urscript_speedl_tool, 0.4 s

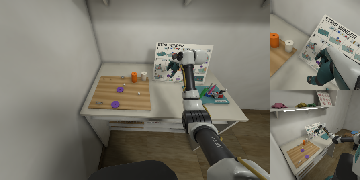R 244 444 592, -22 97 6, -7 -8 99, 37, tips 15 11 125, 15 83 125, 6 44 74, -10 40 66, -21 39 59. Base. Head -8 43. Camera 598, 0 72 69, 100 -1 0

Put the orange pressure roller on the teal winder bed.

speedl(in_tool([0.203, 0.078, 0.065, -0.05, 0.01, -0.07]), a=5)
rq_move(155)
set_thumb([0.000, 0.000, 0.000])
set_index([0.000, 0.000, 0.000])
set_middle([0.000, 0.000, 0.000])
set_ring([0.000, 0.000, 0.000])
set_little([0.000, 0.000, 0.000])
set_base([0.000, 0.000, 0.000])
set_head([0.00, 0.00])
